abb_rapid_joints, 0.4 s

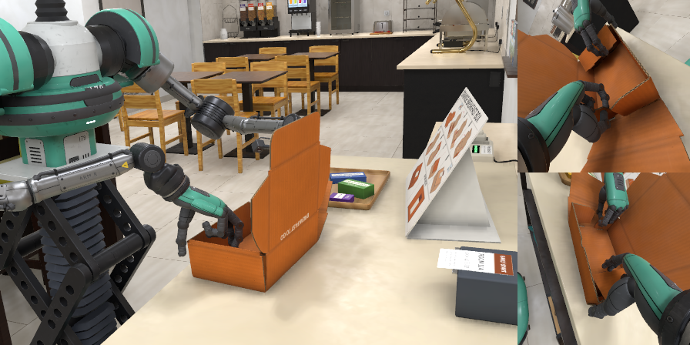R joints 31 47 -52 119 45 -61 12, 403 -76 58, -2 0 -100, 71 71 -2, 87, tips 15 -4 124, 24 97 125, 7 99 125, -10 40 66, -21 39 59. L joints 33 35 -35 86 78 -68 -68, 495 126 40, 16 -7 -98, -7 99 -9, 0, tips 18 -40 106, 27 -54 109, 6 -46 62, -10 -43 56, -22 -42 51. Torso joints 354. Base. Camera 943 -921 495, -43 86 -28, 90 43 -5
T_ROB_R: MoveAbsJ [31.2,46.8,-52.2,118.6,44.8,-60.9,12.5], vmax, fine, tool0;
T_ROB_R: g_MoveTo 86.9;
T_ROB_R: Set_thumb [14.6,-3.8,124.0];
T_ROB_R: Set_index [23.9,97.4,125.4];
T_ROB_R: Set_middle [6.5,98.9,124.9];
T_ROB_R: Set_ring [-9.6,40.5,66.0];
T_ROB_R: Set_little [-21.1,38.8,59.4];
T_ROB_L: MoveAbsJ [32.7,34.5,-35.2,86.5,77.8,-68.2,-67.6], vmax, fine, tool0;
T_ROB_L: g_MoveTo 0.0;
T_ROB_L: Set_thumb [18.2,-39.9,105.7];
T_ROB_L: Set_index [26.7,-54.0,108.9];
T_ROB_L: Set_middle [6.4,-46.3,62.1];
T_ROB_L: Set_ring [-10.3,-42.8,55.6];
T_ROB_L: Set_little [-21.9,-41.7,50.6];
Set_torso [354.1];
Set_base [0.0,0.0,0.0];

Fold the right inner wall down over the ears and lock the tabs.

T_ROB_R: MoveAbsJ [31.1,46.9,-52.1,118.6,44.9,-60.8,12.4], vmax, fine, tool0;
T_ROB_R: g_MoveTo 86.3;
T_ROB_R: Set_thumb [14.8,-3.8,123.9];
T_ROB_R: Set_index [23.8,96.8,125.1];
T_ROB_R: Set_middle [6.3,97.4,125.6];
T_ROB_R: Set_ring [-9.7,40.6,65.8];
T_ROB_R: Set_little [-20.8,38.8,59.5];
T_ROB_L: MoveAbsJ [32.6,34.5,-35.2,86.6,77.8,-68.2,-67.5], vmax, fine, tool0;
T_ROB_L: Set_thumb [19.2,-57.4,92.6];
T_ROB_L: Set_index [21.0,-45.3,102.5];
T_ROB_L: Set_middle [6.5,-45.0,62.8];
T_ROB_L: Set_ring [-10.6,-42.3,56.1];
T_ROB_L: Set_little [-21.6,-41.7,50.7];
